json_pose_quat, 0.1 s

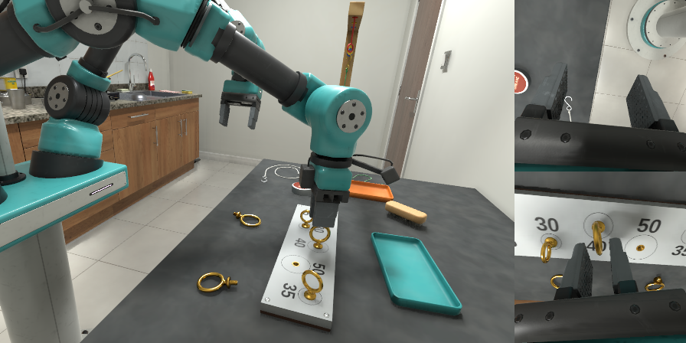R 770 -2 87, -1 0 -100, 27 -96 0, 22. L 519 227 200, 0 -38 -92, -100 0 0, 67. Camera 773 -498 331, -24 91 -33, 96 28 6
{"right": {"position": [0.770, -0.002, 0.087], "rotation": [0.002, -0.991, -0.134, 0.003], "gripper": 0.022}, "left": {"position": [0.519, 0.227, 0.200], "rotation": [0.136, 0.694, -0.693, 0.139], "gripper": 0.067}}

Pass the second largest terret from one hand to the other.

{"right": {"position": [0.759, -0.013, 0.099], "rotation": [0.002, -0.965, -0.262, -0.002], "gripper": 0.061}}
